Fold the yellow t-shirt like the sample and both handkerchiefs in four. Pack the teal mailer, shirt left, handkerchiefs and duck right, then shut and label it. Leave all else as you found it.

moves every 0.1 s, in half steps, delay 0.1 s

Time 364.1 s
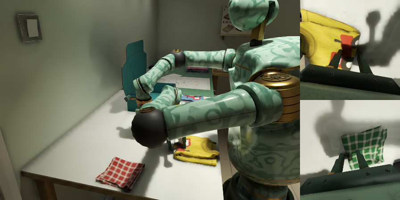C521 R494620456501600506525494597037e535547510 L527622424515599498402515516048e502560355

L502506499
L502504499
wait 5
R500506500
R499518498
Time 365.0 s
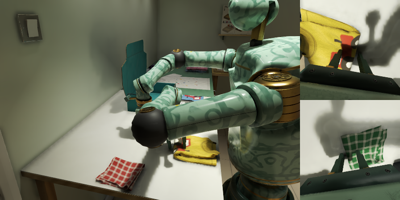C521 R494620456501600506525494597037e535548510 L527622424515599498402515516048e502560355

R499522498
R500518500
R500514503
R500510503
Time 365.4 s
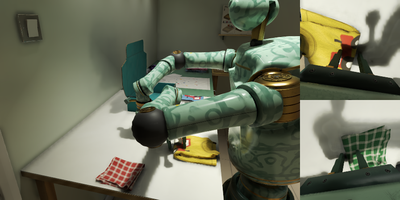C521 R494623456501600505525495597036e535550510 L527622424515599498402515516048e502560355

R500508503
R498506501
hold
R500504503
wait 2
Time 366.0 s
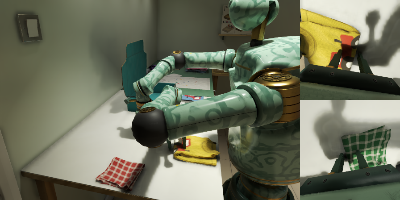C521 R494623456501600505525495597037e535550510 L527622424515599498402515516048e502560355

hold
hold
L500504500500500500500
L500504500501500502500
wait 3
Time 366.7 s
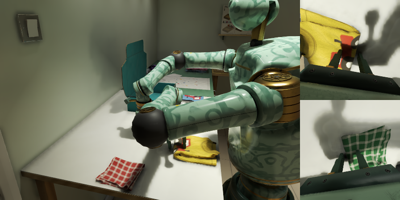C521 R494623456501600505525495597037e535549510 L527622424514599498402514516048e502560355

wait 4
L500504500
hold
hold
hold
L500504500501500502500
hold
hold
L500504500
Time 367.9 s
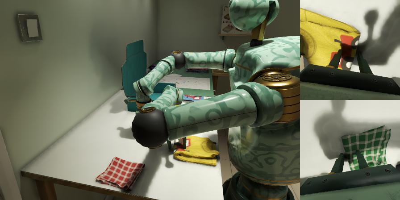C521 R494623456501600505525495597037e535549510 L527622424513599499402513516048e502560355

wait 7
L500506500501500502500
L500504500
hold
hold
hold
R498504501500500500500
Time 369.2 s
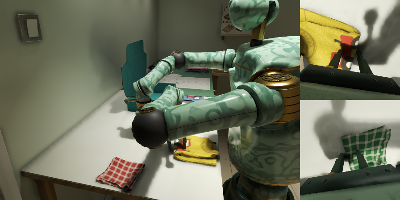C521 R494623456501600505525495597037e535549510 L527622424512599499402512516048e502560355

R500506500
hold
R500506500500502500500
hold
hold
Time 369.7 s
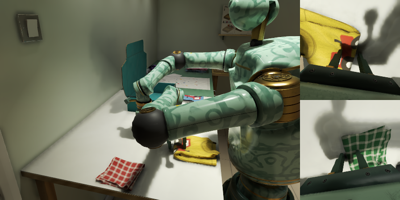C521 R494623456501600504525496597036e535550510 L527622424512599499402512516048e502560355

hold
R500504500500500500500
R500506500498500501500
hold
R500504500
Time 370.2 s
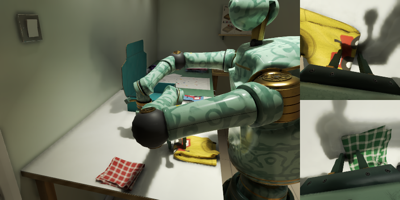C521 R494623456501600503525497597036e535550511 L527622424512599499402512516048e502560355

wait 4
R500506500
R499506498498500501500
hold
hold
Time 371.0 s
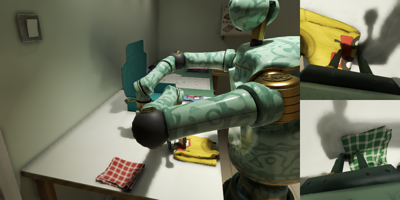C521 R494623456500600503525497597036e535550511 L527622424512599499402512516048e502560355

R500504500
R500504500500500500497 L500504500500500500496
R501506502 L502504499
R500506503500500500496 L504504499499500498494
R501504504 L504504499
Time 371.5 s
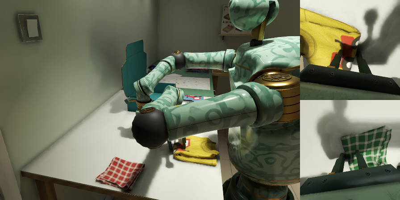C521 R494623456500600503525497597030e535550511 L527622424513599499402513516041e502561355

R501506504499500498496 L504504499499502498495
R501506504 L506504498
R501504504500500500497 L507504500500500497494
R502506506 L507504500
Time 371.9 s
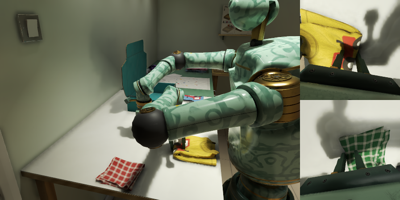C521 R494623457501600503525497597024e535550512 L528623424514599499402514516030e502561355

R504506505498500501496 L506504498499500498497
R502504506 L506504498499500498500
R501506504500502500497 L506504498499500498495
R501506504 L506504498499500498500
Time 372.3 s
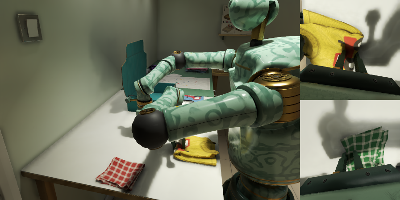C521 R494623457500600503525497597018e536550513 L529623424516599498403516516023e502561355

R502506506500500500495 L504504499499500498496
L504504499
R504506505500500500496 L506504498499500498495
R504506505 L506504498
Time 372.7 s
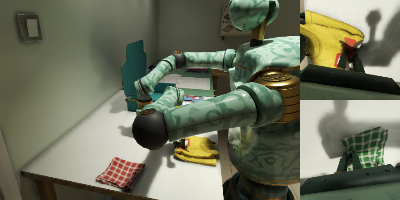C521 R494622458500600503525497597012e536550513 L530622424517599498403517516015e502562355

R502506506500500497497 L506504498499500498496
R502506506 L507504500
R502506506500500500497 L506504498499500498496
L506504498
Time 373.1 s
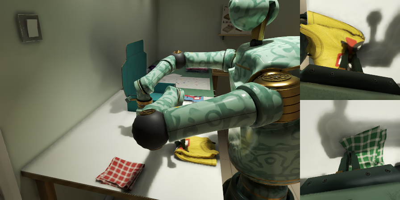C521 R494622459500600503525497597006e536550514 L531622424518598498403518516008e502562355

R504506505500500500497 L506506498499500498497
R504506505 L506504498498500497500
hold
L504506499500500497500
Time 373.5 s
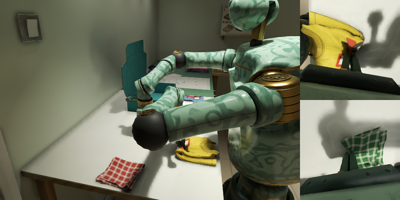C521 R494622459500600503525497597003e537550514 L532622423519598497403520516006e502562356

L503504500
R501506504 L502504499499500498490
hold
hold
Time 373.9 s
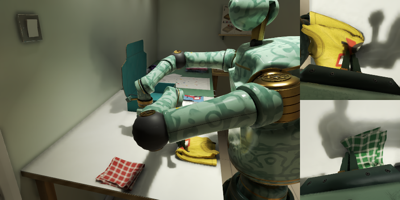C521 R494622459500600503525497597003e537550514 L532622423520598497403521516005e502562355

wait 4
R502502503 L503500500
R502498503502500499500 L504494499
R502492503503500498500 L504486499
R501488502504500499500 L506480498499500498500
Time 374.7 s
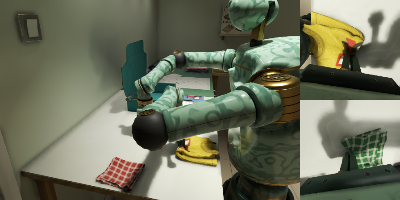C521 R495622460501600504525496597003e536549514 L532620423520598497403521516005e502562355

R501482502504500499500 L506472498498500497500
R501478504506500498500 L506464498498502497500
R502474506508500497500 L507458500496502498500
R504472505508500497500 L509456498
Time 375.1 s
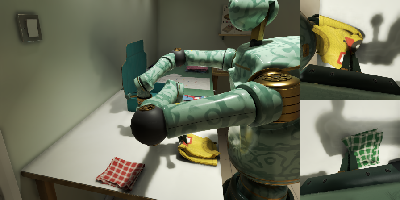C521 R495618461502600508525492596003e536545513 L533614423522597495404523516005e501558356

R505470506 L509456498
R503470508 L509458496501502504500
R503470508498500501500 L509458498500502507500
R503468508496500501500 L509458498500502507500
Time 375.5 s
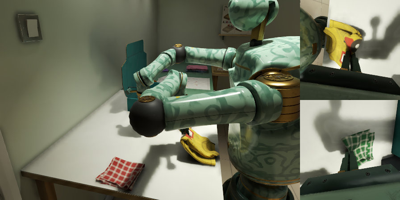C521 R495611462503600509525490596003e536541514 L535605423519598495403520517005e500552357

R504468509496500501500 L509458498502502506500
R503468510496500501500 L508458497502500506500
R503468508 L504458499502500506500
R503466508497500500500 L502458499502502506500
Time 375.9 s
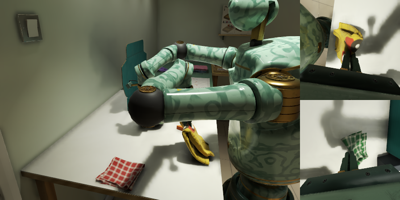C521 R496604464502600506525494597003e539537518 L536595423514599496403514518005e500547358

R502466506497500500500 L502458499502502509500
R502466506496500501500 L500458500502502509500
R504468505 L500458500502502509500
R504468505497500500500 L500458500502502506500
